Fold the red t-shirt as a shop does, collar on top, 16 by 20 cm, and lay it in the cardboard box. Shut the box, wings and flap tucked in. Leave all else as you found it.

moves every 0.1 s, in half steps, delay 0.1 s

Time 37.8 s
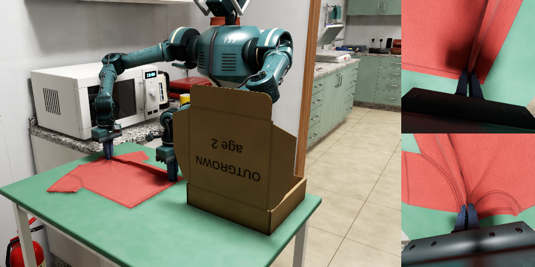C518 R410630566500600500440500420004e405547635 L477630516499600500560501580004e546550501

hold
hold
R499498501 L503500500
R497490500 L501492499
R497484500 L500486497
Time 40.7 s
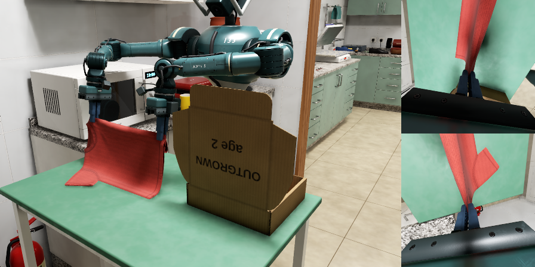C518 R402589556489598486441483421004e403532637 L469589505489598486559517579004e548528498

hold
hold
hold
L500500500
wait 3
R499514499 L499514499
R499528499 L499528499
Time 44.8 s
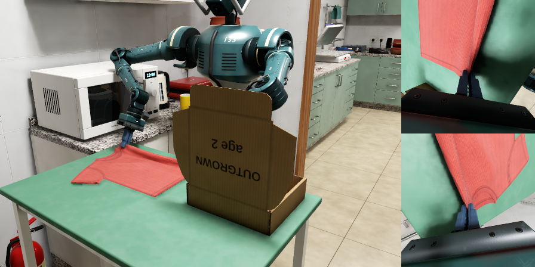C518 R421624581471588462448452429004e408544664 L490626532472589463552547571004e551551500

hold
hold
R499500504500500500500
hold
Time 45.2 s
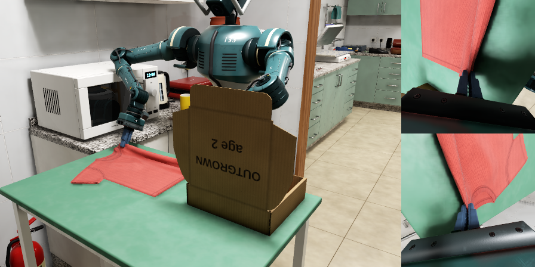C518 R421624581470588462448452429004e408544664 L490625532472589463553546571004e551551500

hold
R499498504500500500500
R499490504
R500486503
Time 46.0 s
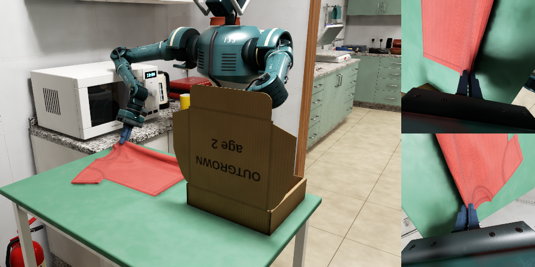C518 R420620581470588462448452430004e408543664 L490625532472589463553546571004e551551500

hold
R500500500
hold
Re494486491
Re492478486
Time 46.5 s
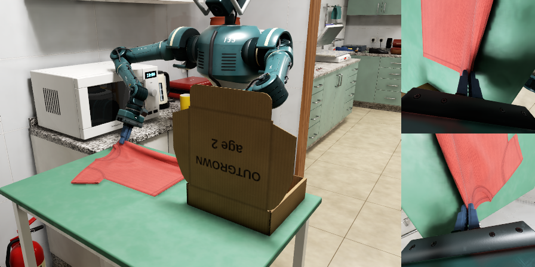C518 R420620581470588462448452430004e407542664 L490625532472589463553546571004e551551500

Re493480484
Re493480484
R499500501e494480486
Re494478483
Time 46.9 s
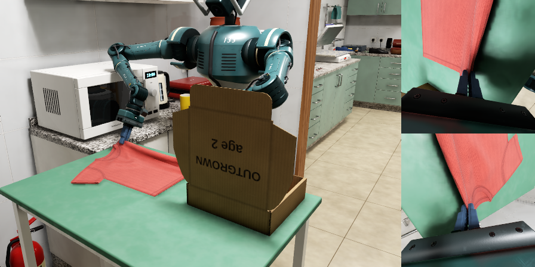C518 R420620581471588462448452430004e406537660 L490625532472589463553546571004e551551500

Re493474482
hold
hold
hold
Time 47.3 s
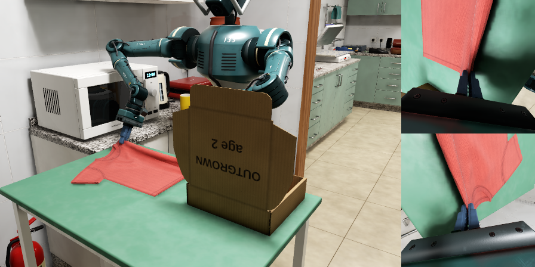C518 R420620581471588462447452430004e405534658 L490625532472589463553546571004e551551500

hold
R501506504 L501500501501500499500
R504514507501500499500
R507516507503500497500 L501500501501500499500
R507516507503500497500 L503502503
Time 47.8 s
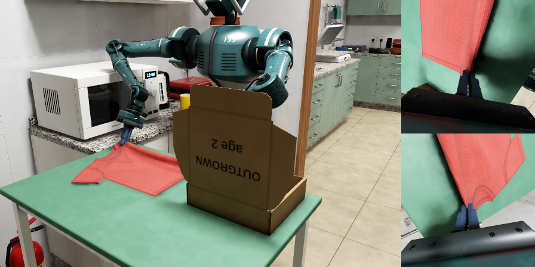C518 R421623582472589463447453429004e405535658 L490625533473589464553545572004e551550500

R507516507503500497500e501512501 L503502503501500499500
R508516509503500497500e501514507 L503502503
R508512511e504516510 L506504506
R508508511e503510511 L508506511
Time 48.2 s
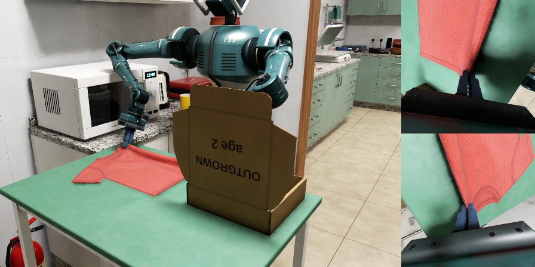C518 R423626584473590465446456428004e405538659 L491626534474590465554544572004e552551500

R508506511e503506509 L510508513
R508508511 L508508511
R508508511 L508508511
R510508513 L508508511
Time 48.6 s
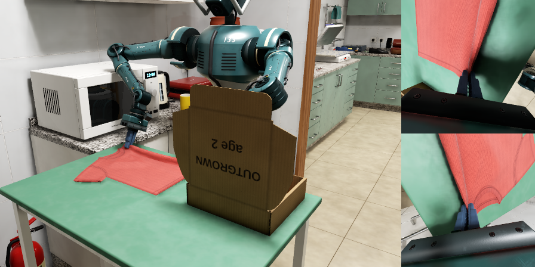C518 R425627587473590465446456428004e406539660 L493627536474590465554544572004e551553501

hold
L503500503
hold
hold
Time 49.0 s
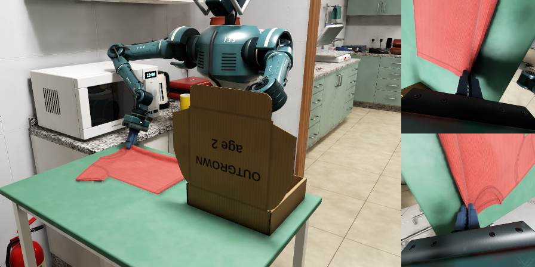C518 R426628588473590465446456428004e406539661 L494628537474590465554544572004e551554501

R500500503500500500514 L500500500500500500514
hold
R501498501 L501498501
R501498501500500500510 L503498503500500500513
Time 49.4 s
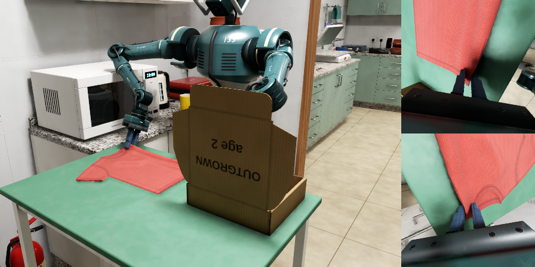C518 R426628588473590465446456428018e406539661 L494628537474590465554544572018e551554501

R503496503 L503496503
R504496504 L503496503
R503496506 L501496504
R503496506501500499504 L503494506501500499504
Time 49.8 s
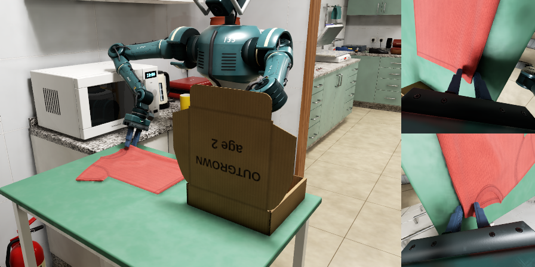C518 R426627589473590465446456428028e406539662 L494627538474590465554544572028e551553501

R506490506 L504490507
R507484507501498499500 L507484507501500499500
R506482509501500499500 L508482509
R507482510503500497500 L507482510503500497500
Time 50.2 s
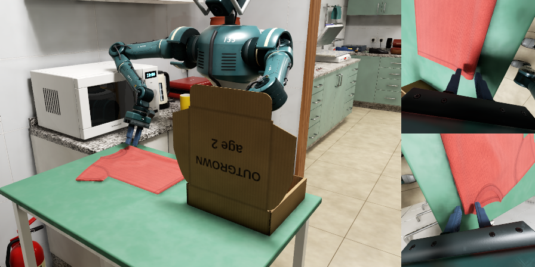C518 R428624590474590466446457428032e407538665 L496624540474590466554543573032e551552500

R507482510 L507482510
R504480507504500499513 L506482506503500497513
R499476499507500496500 L499476499507500496500
R493472490510500493500 L492470491510500493500
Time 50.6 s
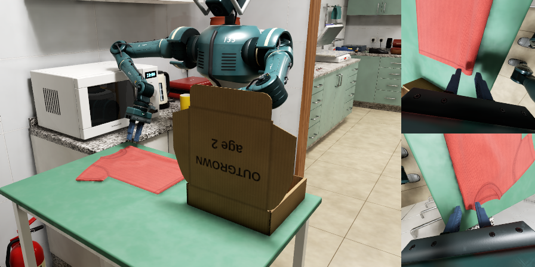C518 R428619592477592469445461426041e408536667 L496619541477592469555539574040e552550499

R489468486511500492500 L490468487513500490500
R489468486513500490500 L492468486513500490500
R490468487514500492500 L490468487513500490500
R490468484514500492507 L487470484513500490507
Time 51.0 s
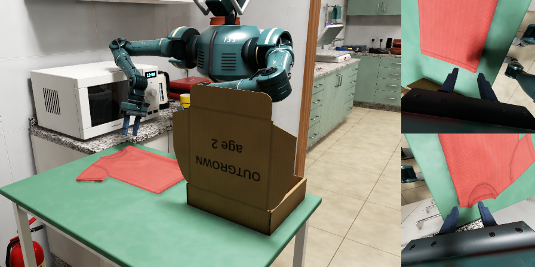C518 R426612589483596478443472423045e407533664 L494612538483596478557528577045e554544498

R482474476514500489500 L482476476514500489500
R476478467516500487500 L476480467516500487500
R473482464517500489500 L475482463516500487500e496476499
R473482464518500487500 L473480462516500487500e492478500
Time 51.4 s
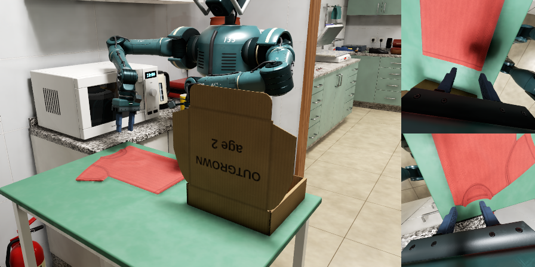C518 R422607582491599489441486420052e404530656 L490607532492599489559513579052e555539497

R472480463518502487500 L473480464516500487500
R475482466516500487500 L475482466516500487500
R487488479 L485490479510500493500
R496496493501500499500
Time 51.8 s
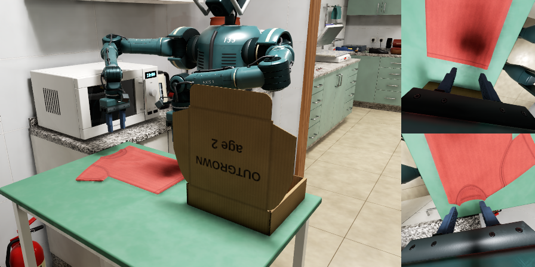C518 R417603575500600500441500420052e403528646 L484603525500600500560500580052e553537497

L501500501500500500500
hold
R497504497 L497504497
R487518482 L486518483
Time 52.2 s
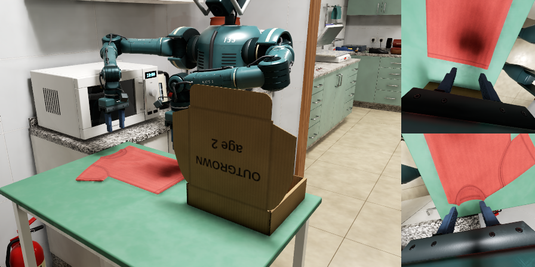C518 R416604575500600500440500420052e403528646 L484604525500600500560500580052e553537497

R476534464 L475534466
R472542455 L471542459
R471542453 L469542457
R471540456 L469542457
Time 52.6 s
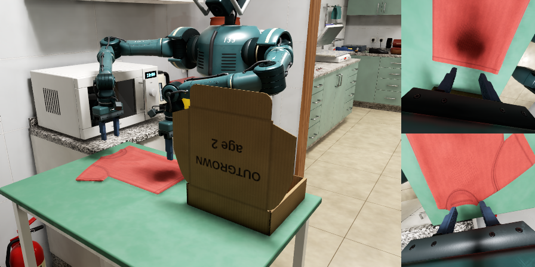C518 R411612567500600500440500420052e403531636 L478612517501600500560499580052e549542498

R472540457 L471542459
R479540467e506516458 L479542470
R486540480e504514470 L487540482
R490540487e504516476 L490538487e486520508
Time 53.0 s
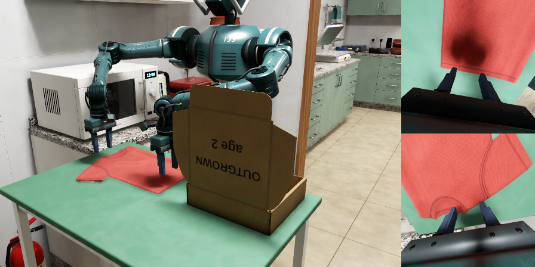C518 R406621559500600500441500420052e404535627 L474621510500600500560500580052e545546501

R492538489 L492538489e489514508
R494526491 L493528493
R499520499 L499520499
R500514500 L500512500
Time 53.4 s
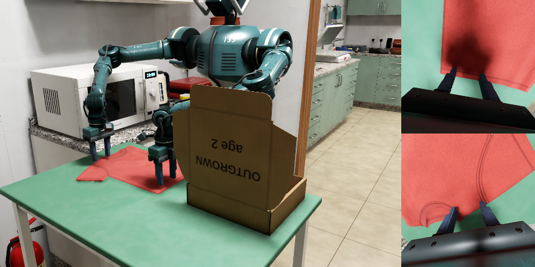C518 R405627558500600500440500420052e405538624 L472627508500600500560500580052e543549502

R500514500 L501514501
R500512500 L500514500
R500510500 L500510500
R499510501 L500508500
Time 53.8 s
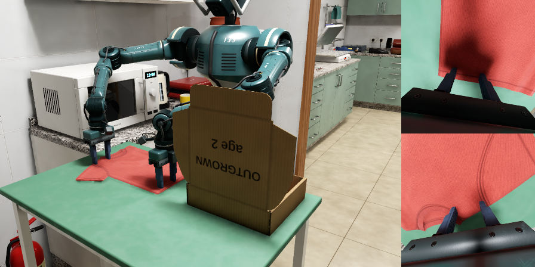C518 R405630558500600500440500420052e405539624 L472630508500600500560500580052e543551503

R500508500 L500508500
R500506500 L500508500
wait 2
R500506503500500500496 L501508501500500500496
R501506504500500500493 L503508503500500500492
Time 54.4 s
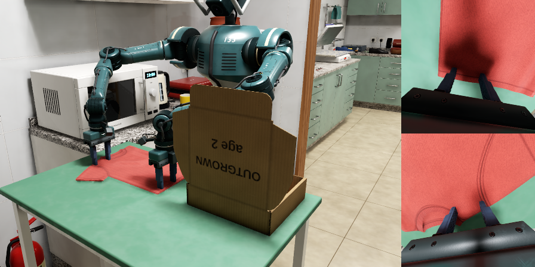C518 R405630558500600500440500420052e405540624 L472630508500600500560500580052e543551503

R503506506 L504508504
R503506506500500500496 L504508504501500499496
R503506506 L504508504
R503508506501500499495 L504508504500500500496
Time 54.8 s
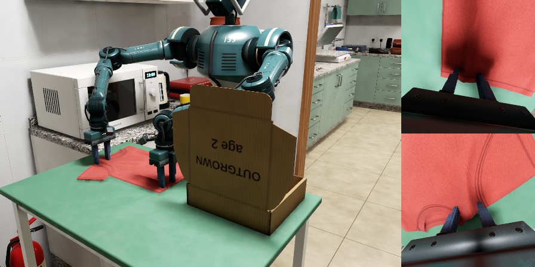C518 R405630559500600499440499420041e405540624 L473630509500600500560500580040e543551503

L506508506
R503506506500500500496 L504508504500500500496
R504506507 L504508504
R503508506501500501497 L504508504501500499496
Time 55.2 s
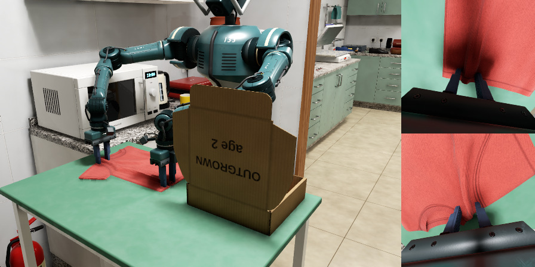C518 R406630559500600499440499420032e405540625 L473630510499600500560501580032e544551503

R503506506 L506508506
R503506506501500499495 L506508503501500499496
R504508507 L506508503
R503508506500500500496 L504508504499500499496
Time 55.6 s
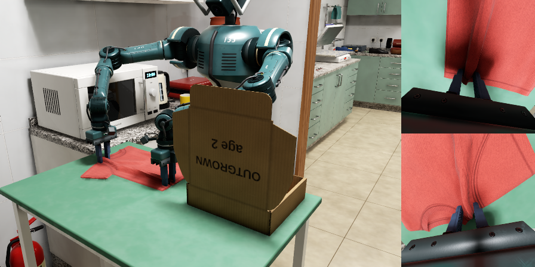C518 R406630560500600500440500420024e405539626 L474630511500600500560500580024e544551502

R504506507 L506508506
R503506506501500499496 L506508506501500499496
R503508506
R503508506500500500496 L504508504500500500496
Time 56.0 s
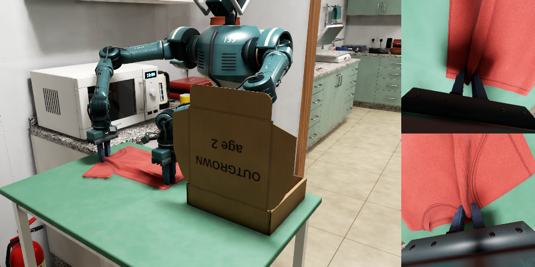C518 R407630561500600500440500420016e405539626 L474630512500600500560500580016e545551502

R504506507 L506508506
R503506509503500500496 L506508506501500499496
hold
R503508506500500500495 L506508503501500499495
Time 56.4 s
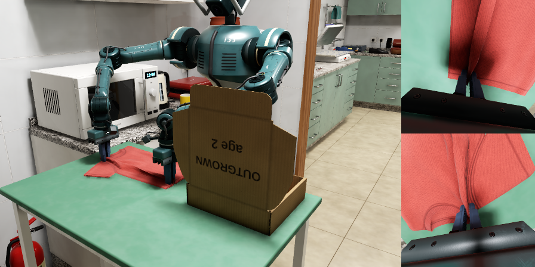C518 R408630562500600500440500420008e405539627 L475630512500600500560500580007e545551502

R504508507 L506508506
L506508506
R503508506
hold
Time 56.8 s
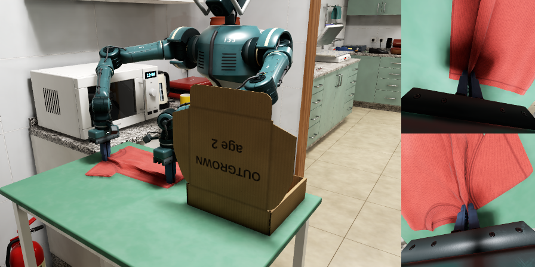C518 R408630562499600499440499420004e404539628 L476630513500600500560500580004e545551502

hold
hold
R501500507 L504500501
R503492509 L506492503
R503486506 L506484503
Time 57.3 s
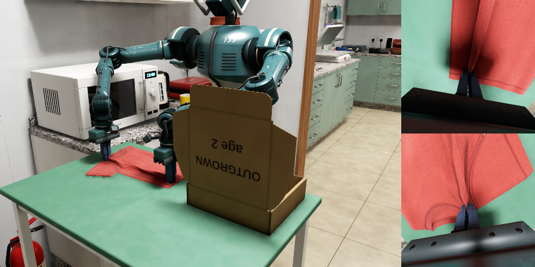C518 R408630563500600500440500420004e404539629 L476630513500600500560500580004e546551502

R501480504 L506480503
R503476509 L507478507
R508474511 L508474511
R510472513 L510472513
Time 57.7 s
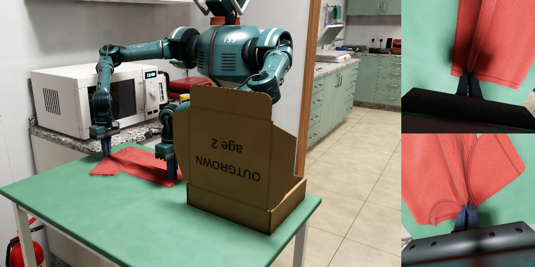C518 R409625565500600500440500420004e404536632 L477625515500600500560500580004e548548500

R510472513 L510472513
R510472513 L510472513e507480493
R510474516e499482513 L511472514
R511472517503500500500 L513472516
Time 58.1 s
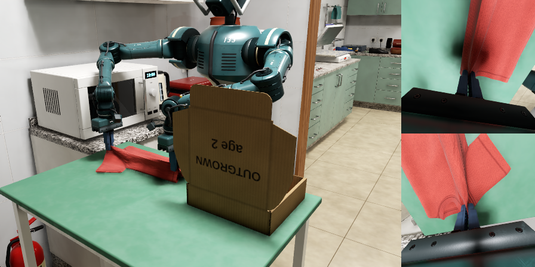C518 R411619567500600500440500420004e403533636 L479619518500600500560500580004e550544499

R514470520504500499500 L515472518503500497500
R515470521504500496500 L515472521504500496500
R515470521504500496500 L514470520504500496500
R515470521 L515470521
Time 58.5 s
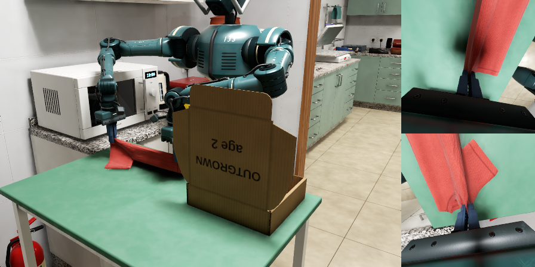C518 R415613572501600502440503420004e403530640 L483613522502600502560497580004e551541498

R515470521504500499500 L517470520503500497500
R518472524506500497500 L520470523504500496500
R520474526504500496500 L520472526506500497500
R518474527504500496500 L518474527504500496500
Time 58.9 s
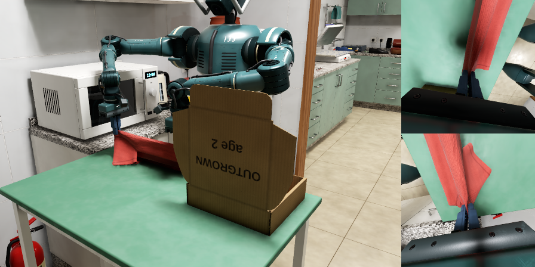C518 R419605577503600505440506420004e403528644 L487605528504600505560493580004e553539497

R520474528504500496500 L520474528504500496500
R520472528504500499500 L521474527503500497500
R521474527504500499500 L521474527503500497500
R518480524504500496500 L518478524503500497500
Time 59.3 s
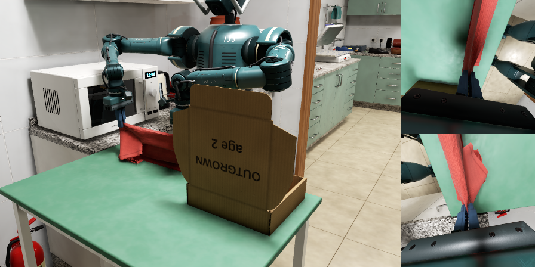C518 R423599583505600508441510420004e403527649 L491599534506600508559490580004e555537496

R515484521 L517484523503500497500
R515486521503500497500 L515486521504500499500
R515486521504500499500 L515486521504500499500
R515486521 L517488520503500497500
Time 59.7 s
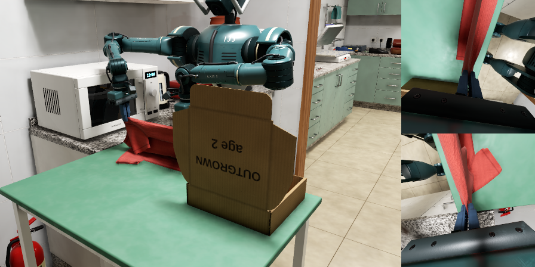C518 R427596588507599510441512420004e404526653 L494596538507599510559488580004e556536496

R514488520501500499500 L515488518503500497500
R508494514501500499500 L510492513e501490499
Re501494501 L504498504501500499500
R500500500
